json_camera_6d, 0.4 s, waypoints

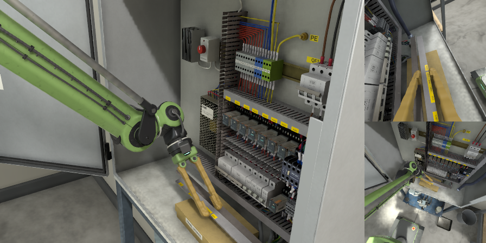R 72 218 904, 45 88 -15, -85 37 -38, 21. Camera 651, 0 -91 -41
{"arm": {"position": [0.072, 0.218, 0.904], "rotation": [0.278, -0.294, -0.914, -0.849, 0.370, -0.377], "gripper": 0.021}}

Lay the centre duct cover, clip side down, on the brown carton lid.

{"arm": {"position": [0.072, 0.226, 0.907], "rotation": [0.279, -0.289, -0.916, -0.850, 0.370, -0.375], "gripper": 0.000}}
